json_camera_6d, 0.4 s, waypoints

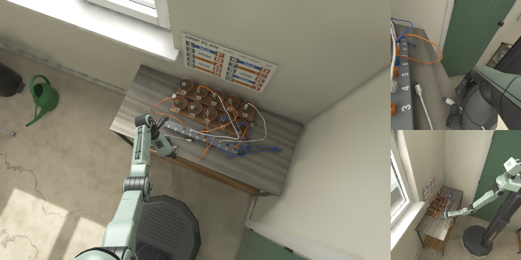R -124 98 1522, 25 14 96, 38 90 -23, 13, tips 22 34 129, 23 79 130, 8 53 90, -13 48 80. Base. Camera 1519, 0 -24 -97
{"arm": {"position": [-0.124, 0.098, 1.522], "rotation": [0.893, -0.417, -0.170, 0.376, 0.898, -0.229], "gripper": 0.013, "thumb": [0.022, 0.034, 0.129], "index": [0.023, 0.079, 0.130], "middle": [0.008, 0.053, 0.090], "ring": [-0.013, 0.048, 0.080]}, "base": [0.000, 0.000, 0.000]}

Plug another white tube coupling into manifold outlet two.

{"arm": {"position": [-0.120, 0.102, 1.547], "rotation": [0.898, -0.406, -0.172, 0.365, 0.903, -0.227], "gripper": 0.013, "thumb": [0.022, 0.033, 0.129], "index": [0.023, 0.079, 0.130], "middle": [0.007, 0.053, 0.090], "ring": [-0.014, 0.048, 0.080]}, "base": [0.000, 0.000, 0.000]}
